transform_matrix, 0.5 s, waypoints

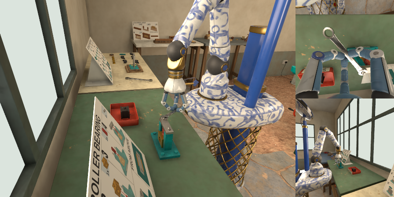R 350 172 105, -3 9 -100, 52 85 6, 7, tips 0 -9 133, 18 8 133, -6 2 133. Base. Camera 623 802 508, -21 -86 -46, -97 22 2
matrix: -0.854 0.520 -0.030 0.350 0.515 0.852 0.092 0.172 0.074 0.063 -0.995 0.105; gripper: 0.007; thumb: 0.000 -0.009 0.133; index: 0.018 0.008 0.133; middle: -0.006 0.002 0.133
base: 0.000 0.000 0.000

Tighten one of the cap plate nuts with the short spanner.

matrix: -0.824 0.566 -0.029 0.343 0.561 0.822 0.094 0.180 0.077 0.062 -0.995 0.105; gripper: 0.000; thumb: 0.000 -0.005 0.130; index: 0.011 0.006 0.130; middle: -0.001 0.001 0.129
